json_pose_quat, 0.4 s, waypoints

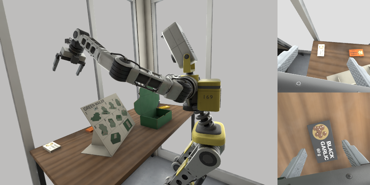R 553 -361 58, 2 12 -99, 98 -18 0, 79. L 610 420 459, 66 8 -75, -19 -95 -26, 110. Base. Camera -96 861 438, 50 -85 -17, -87 -49 -7
{"right": {"position": [0.553, -0.361, 0.058], "rotation": [0.040, -0.767, -0.639, -0.046], "gripper": 0.079}, "left": {"position": [0.610, 0.420, 0.459], "rotation": [0.093, -0.926, 0.135, -0.340], "gripper": 0.110}, "base": [0.000, 0.000, 0.000]}

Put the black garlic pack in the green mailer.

{"right": {"position": [0.553, -0.361, 0.022], "rotation": [0.040, -0.765, -0.641, -0.048], "gripper": 0.075}}
